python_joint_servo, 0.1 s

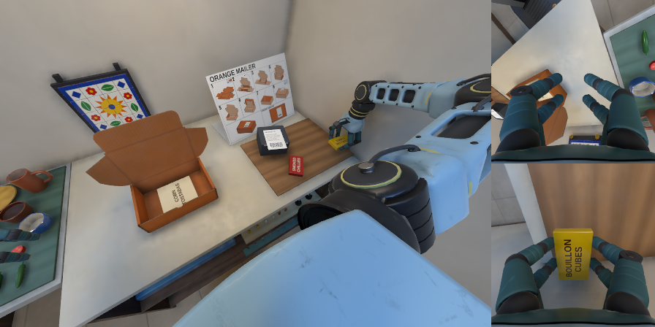R joints 49 108 -80 78 110 -64 -18, 247 -683 73, 0 0 -100, 96 -28 0, 46, tips 19 -31 130, 19 32 131, -19 32 131, -19 -31 131. L joints 101 66 -96 102 107 -84 -94, 470 260 202, 0 -26 -97, 64 74 -20, 30, tips 19 23 131, 19 -23 131, -19 -23 131, -19 23 131. Torso joints 736. Base. Head -40 52. Camera 110 -50 579, 47 -39 -79, -64 -77 0
right.servo_j([0.848, 1.889, -1.395, 1.357, 1.921, -1.121, -0.305])
right.gripper.move(0.046)
right.move_thumb(0.019, -0.031, 0.130)
right.move_index(0.019, 0.032, 0.131)
right.move_middle(-0.019, 0.032, 0.131)
right.move_ring(-0.019, -0.031, 0.131)
left.servo_j([1.761, 1.148, -1.677, 1.783, 1.871, -1.463, -1.641])
left.gripper.move(0.030)
left.move_thumb(0.019, 0.023, 0.131)
left.move_index(0.019, -0.023, 0.131)
left.move_middle(-0.019, -0.023, 0.131)
left.move_ring(-0.019, 0.023, 0.131)
torso.move(0.736)
base.move(0.000, 0.000, 0.000)
head.move(-0.696, 0.907)

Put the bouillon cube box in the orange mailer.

right.servo_j([0.851, 1.900, -1.379, 1.363, 1.917, -1.141, -0.304])
right.gripper.move(0.031)
right.move_thumb(0.019, -0.019, 0.128)
right.move_index(0.019, 0.010, 0.126)
right.move_middle(-0.019, 0.011, 0.126)
right.move_ring(-0.019, -0.010, 0.126)
left.move_index(0.019, -0.023, 0.132)
left.move_middle(-0.019, -0.023, 0.132)
